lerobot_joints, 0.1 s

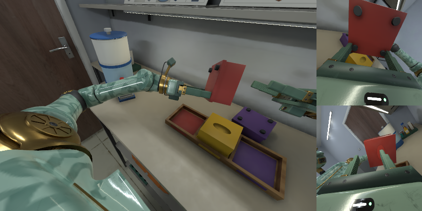R joints 92 21 -81 60 -23 88 -89, 570 14 243, -34 91 22, 76 41 -50, 60. L joints 42 63 -30 123 127 -31 -9, 511 151 183, 44 -89 -6, -77 -41 49, 95. Torso joints 237. Base. Head 42 43. Camera 173 56 416, 54 49 -68, 67 -74 0
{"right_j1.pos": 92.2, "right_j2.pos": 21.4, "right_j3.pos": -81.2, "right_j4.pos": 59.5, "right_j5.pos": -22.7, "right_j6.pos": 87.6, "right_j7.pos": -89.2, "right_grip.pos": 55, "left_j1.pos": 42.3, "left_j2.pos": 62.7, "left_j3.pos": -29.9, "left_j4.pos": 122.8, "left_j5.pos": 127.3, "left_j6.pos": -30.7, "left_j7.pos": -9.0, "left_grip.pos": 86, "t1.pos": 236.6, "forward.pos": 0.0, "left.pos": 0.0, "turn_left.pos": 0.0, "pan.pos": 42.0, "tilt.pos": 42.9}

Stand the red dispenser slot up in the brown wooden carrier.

{"right_j1.pos": 92.2, "right_j2.pos": 21.4, "right_j3.pos": -81.2, "right_j4.pos": 59.7, "right_j5.pos": -22.7, "right_j6.pos": 87.5, "right_j7.pos": -89.1, "right_grip.pos": 55, "left_j1.pos": 40.0, "left_j2.pos": 60.3, "left_j3.pos": -29.3, "left_j4.pos": 123.8, "left_j5.pos": 125.8, "left_j6.pos": -26.5, "left_j7.pos": -10.7, "left_grip.pos": 81, "t1.pos": 236.6, "forward.pos": 0.0, "left.pos": 0.0, "turn_left.pos": 0.0, "pan.pos": 41.9, "tilt.pos": 42.9}
